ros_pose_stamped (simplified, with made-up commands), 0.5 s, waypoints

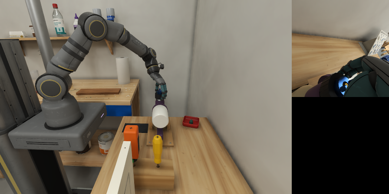R 469 195 209, 0 1 -100, 47 -88 -1, 55, tips 12 6 104, 18 73 105, 3 73 106. Base. Camera 452 -500 486, -8 92 -38, 100 8 -2
pose: {position: {x: 0.4687, y: 0.1948, z: 0.2093}, orientation: {x: -0.970, y: -0.244, z: -0.001, w: 0.003}}
gripper: {position: 0.0546}
thumb: {thumb_x: 0.0116, thumb_y: 0.0056, thumb_z: 0.1045}
index: {index_x: 0.0180, index_y: 0.0730, index_z: 0.1054}
middle: {middle_x: 0.0031, middle_y: 0.0726, middle_z: 0.1056}
base: {forward: 0.0000, left: 0.0000, turn_left: 0.000}

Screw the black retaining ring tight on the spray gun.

pose: {position: {x: 0.4672, y: 0.1948, z: 0.2090}, orientation: {x: -0.660, y: -0.751, z: 0.002, w: 0.002}}
gripper: {position: 0.0561}
thumb: {thumb_x: 0.0126, thumb_y: 0.0043, thumb_z: 0.1045}
index: {index_x: 0.0179, index_y: 0.0734, index_z: 0.1054}
middle: {middle_x: 0.0036, middle_y: 0.0745, middle_z: 0.1056}
base: {forward: 0.0000, left: -0.0001, turn_left: 0.000}
